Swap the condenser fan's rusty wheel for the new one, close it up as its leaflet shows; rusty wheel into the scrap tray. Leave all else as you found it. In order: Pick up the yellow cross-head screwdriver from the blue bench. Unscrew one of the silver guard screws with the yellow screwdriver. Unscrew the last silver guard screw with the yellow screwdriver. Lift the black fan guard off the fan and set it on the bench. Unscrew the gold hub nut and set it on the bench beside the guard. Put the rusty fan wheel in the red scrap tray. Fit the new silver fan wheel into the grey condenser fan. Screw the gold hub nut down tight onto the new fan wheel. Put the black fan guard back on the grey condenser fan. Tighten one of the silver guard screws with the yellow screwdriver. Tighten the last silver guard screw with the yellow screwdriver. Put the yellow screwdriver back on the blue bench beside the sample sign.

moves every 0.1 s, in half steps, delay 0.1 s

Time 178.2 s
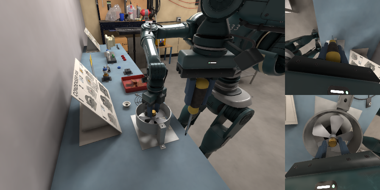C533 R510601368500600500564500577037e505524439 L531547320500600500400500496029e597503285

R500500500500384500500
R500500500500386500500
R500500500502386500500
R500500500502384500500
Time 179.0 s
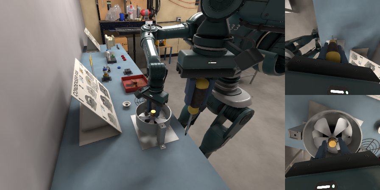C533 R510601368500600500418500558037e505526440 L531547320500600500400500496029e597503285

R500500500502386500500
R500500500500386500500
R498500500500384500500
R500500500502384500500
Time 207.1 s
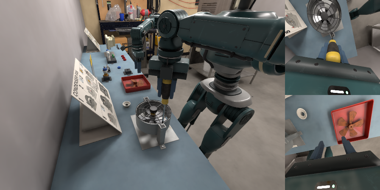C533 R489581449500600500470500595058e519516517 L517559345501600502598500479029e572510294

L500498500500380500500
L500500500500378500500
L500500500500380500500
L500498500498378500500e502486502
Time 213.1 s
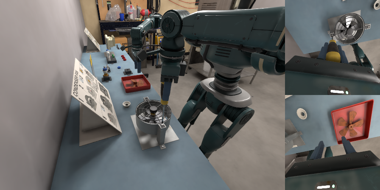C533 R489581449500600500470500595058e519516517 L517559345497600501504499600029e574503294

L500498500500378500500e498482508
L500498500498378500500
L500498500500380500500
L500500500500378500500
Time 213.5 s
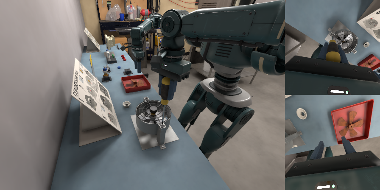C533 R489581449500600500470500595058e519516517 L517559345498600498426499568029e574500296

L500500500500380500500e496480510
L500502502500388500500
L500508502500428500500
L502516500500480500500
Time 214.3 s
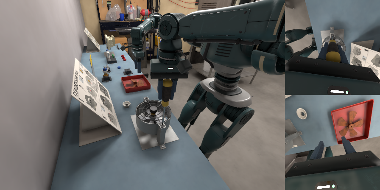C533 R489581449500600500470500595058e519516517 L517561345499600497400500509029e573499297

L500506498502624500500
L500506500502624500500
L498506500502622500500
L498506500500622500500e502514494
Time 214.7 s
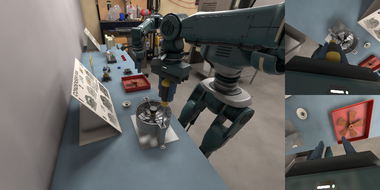C533 R489581449500600500470500595058e519516517 L517561345497600499442500582029e573502295

L498506500502624500500
L498506500502624500500
L498506500502624500500
L500506500502622500500e502512496
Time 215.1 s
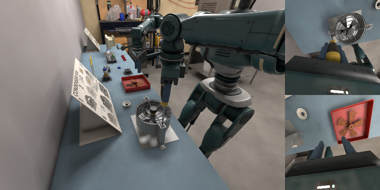C533 R489581449500600500470500595058e519516517 L517561345498600501525500597029e573505294

L500506500502622500500
L500506500502622500500
L498506500502624500500
L498506500502622500500e498512498
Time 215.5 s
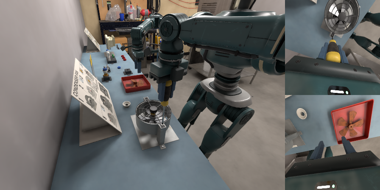C533 R489581449500600500470500595058e519516517 L517561345499600502591500542029e573507294

L500506500502622500500
L500506500502624500500
L500506500502624500500
L498506500502622500500e494508502
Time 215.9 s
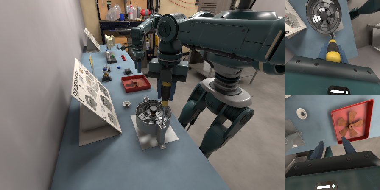C533 R489581449500600500470500595058e519516517 L517561345501600502591500458029e572510294

L498506500502624500500
L500506500500614500500
L500506500500574502500
L500506500500530502500
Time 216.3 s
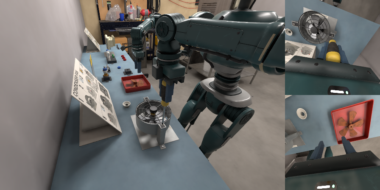C533 R489581449500600500470500595058e519516517 L517561345503600500528500404029e570511295

hold
hold
L498496500
L498488500502492500500
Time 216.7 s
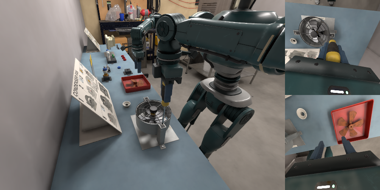C533 R489581449500600500470500595058e519516517 L517561345503600500515499401029e570512295

L498488500502452500500
L500494500500408500500e508484498
L500498500498384500500
L500498500500378500500
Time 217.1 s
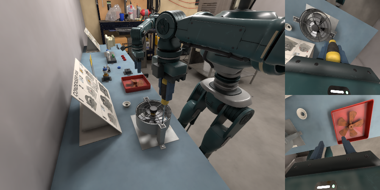C533 R489581449500600500470500595058e519516517 L517559345502600502556500417029e571510294

L502500500500380500500
L500500500500380500500
L500500500500380500500e508486498
L500500500500380500500
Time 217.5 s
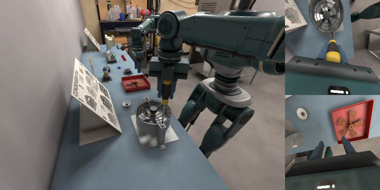C533 R489581449500600500470500595058e519516517 L517559345500600503599500489029e572509294

L500498500500378500500
L500498498500380500500
L500500498500378500500e506486500
L500500500498380500500
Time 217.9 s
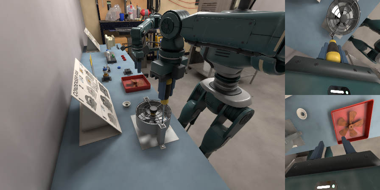C533 R489581449500600500470500595058e519516517 L517559344498600503572499570029e574506294

L502498502498380500500
L500500502500378500500e500482506
L500500500500380500500
L500498500500380500500
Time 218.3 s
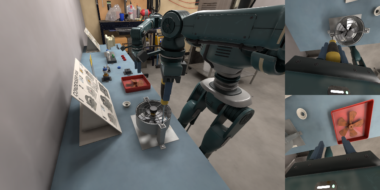C533 R489581449500600500470500595058e519516517 L517559345497600501493499600029e574503294

L500498500500378500500
L500500500500378500500e498480508
L500500500498380500500
L500498500498380500500
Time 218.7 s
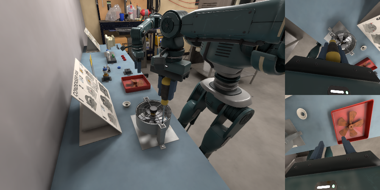C533 R489581449500600500470500595058e519516517 L517559345498600498419499559029e574499296

L502500502500378500500
L502502500500386500500e500482508
L500508500500426500500
R500500500 L500514500500480500500
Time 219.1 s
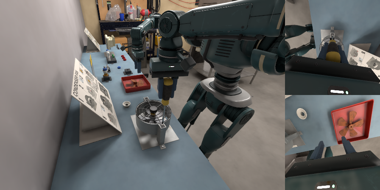C533 R489581449500600500470500595058e519516517 L517559345500600497402500481029e573496298

L500514500500544500500
L500508500500592500500
L500506500500616500500
L500506498502622500500
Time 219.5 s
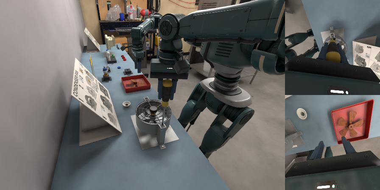C533 R489581449500600500470500595058e519516517 L517561345499600497402500519029e573497297

L498506498502624500500e506516490
L498506500502624500500
L498506500500624500500
L498506500500622500500
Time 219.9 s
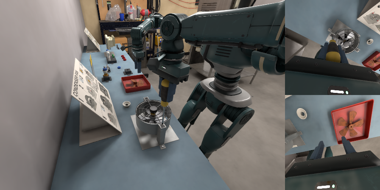C533 R489581449500600500470500595058e519516517 L517561345498600499452500588029e573500296

L500506498502622500500
L500506498502622500500e506514492
L498506500502622500500
L498506500502622500500
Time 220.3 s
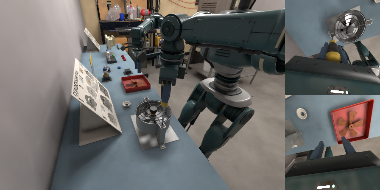C533 R489581449500600500470500595058e519516517 L517561345497600501536500593029e574504294

L498506500502622500500
L500506500502624500500e498512498
L500506500502622502500
L500506500502622500500
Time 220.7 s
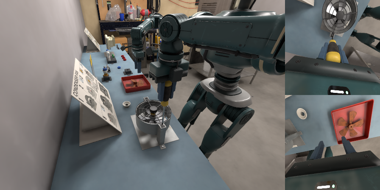C533 R489581449500600500470500595058e519516517 L517561345499600503595500533029e573507294

L498506500502624500500
L498506500502624500500e494510502
L500506500502620500500
L500506500500624500500
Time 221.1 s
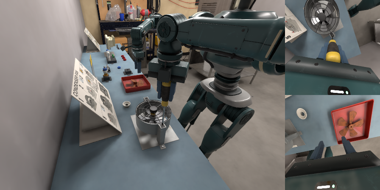C533 R489581449500600500470500595058e519516517 L517561344502600502586500448029e572509294

L500506502500622500500
L500506500502616500500e494510502
L500506500502574500500
hold
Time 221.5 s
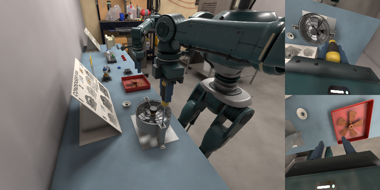C533 R489581449500600500470500595058e519516517 L517561345503600500521500402029e571511295

L500506500500506500500
hold
L498504500
L500496500
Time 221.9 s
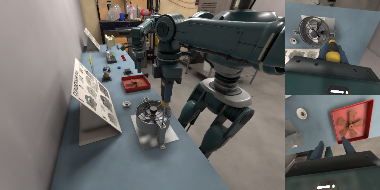C533 R489581449500600500470500595058e519516517 L517561345503600500516500401029e571511295

L500488500500494500500
L500488500500452502500
L500494500500408502500
L500498500500384500500e506490498
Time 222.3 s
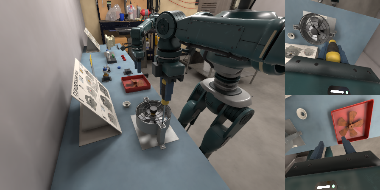C533 R489581449500600500470500595058e519516517 L517559345502600501538500407029e571510295

L500500500500380500500
L498500500500380500500e508486498
L500500500500378500500
L500498500500380500500
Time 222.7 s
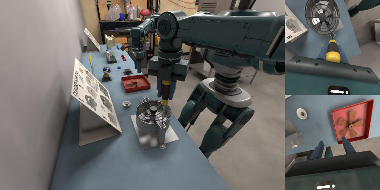C533 R489581449500600500470500595058e519516517 L517559345501600503595500468029e572508294

L500498500500380502500e508488498
L500498500500380502500
L500500500500378500500
L500500498500378500500e504484502
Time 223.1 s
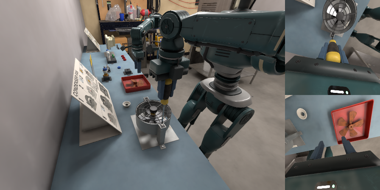C533 R489581449500600500470500595058e519516517 L517559345498600503585500552029e574506294

L500500500500380500500
L502498500500378500500
L502500500500378500500e500482506
L500500500500380500500
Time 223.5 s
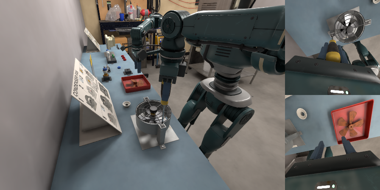C533 R489581449500600500470500595058e519516517 L517559345497600501515499599029e574503294

L500498502500378500500
L500498500500380500500
L500500500500380500500e498480510
L500500500500378500500
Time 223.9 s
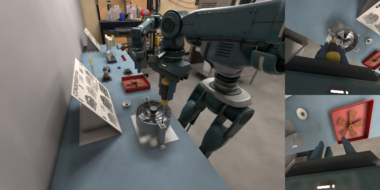C533 R489581449500600500470500595058e519516517 L517559345497600499434499575029e574500296

L500498500500378500500
L500498500500378500500
L500502500500388500500e498480510
L502510500500428500500
